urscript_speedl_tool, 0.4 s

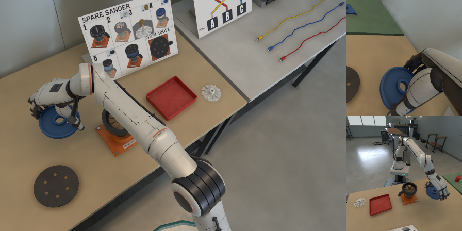R -262 937 493, -1 100 -5, -96 0 26, 131, tips 22 -14 176, 30 138 178, 6 139 178, -18 132 172, -39 133 153. Camera 1093, 13 86 50, 99 -15 0

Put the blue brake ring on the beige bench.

speedl(in_tool([0.029, 0.080, 0.187, 0.01, 0.02, -0.17]), a=5)
rq_move(37)
set_thumb([-0.002, -0.003, -0.003])
set_index([0.000, 0.000, 0.000])
set_middle([0.000, 0.000, 0.000])
set_ring([0.000, 0.000, 0.000])
set_little([0.000, 0.000, 0.000])
